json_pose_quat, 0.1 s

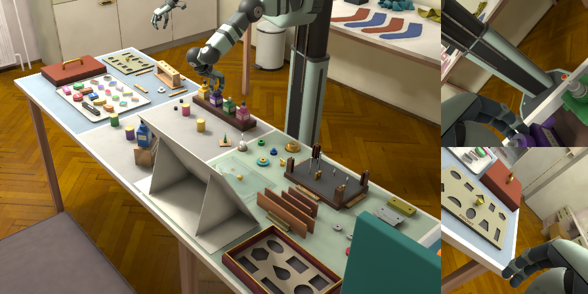R 473 -486 116, 9 -2 -100, 99 -8 9, 24, tips 12 21 105, 20 57 106, 5 58 106, -8 34 55. L 483 223 80, 0 0 -100, 93 37 0, 15, tips 11 -24 104, 20 -50 105, 4 -53 105, -9 -36 46. Base. Camera 1173 1754 942, -35 -75 -56, -91 42 0
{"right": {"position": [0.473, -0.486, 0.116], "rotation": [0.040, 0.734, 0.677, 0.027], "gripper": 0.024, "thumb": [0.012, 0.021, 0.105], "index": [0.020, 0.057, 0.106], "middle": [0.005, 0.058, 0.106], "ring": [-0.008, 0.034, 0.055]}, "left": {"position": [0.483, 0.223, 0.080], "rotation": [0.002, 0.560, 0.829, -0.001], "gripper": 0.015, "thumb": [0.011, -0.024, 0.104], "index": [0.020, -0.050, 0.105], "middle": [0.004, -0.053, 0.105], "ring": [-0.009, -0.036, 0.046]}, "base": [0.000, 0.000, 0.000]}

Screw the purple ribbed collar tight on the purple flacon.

{"right": {"gripper": 0.025, "middle": [0.005, 0.059, 0.106]}, "left": {"rotation": [0.002, 0.559, 0.829, -0.001], "gripper": 0.000, "thumb": [0.011, -0.036, 0.100], "index": [0.019, -0.046, 0.103], "middle": [0.004, -0.046, 0.102]}}
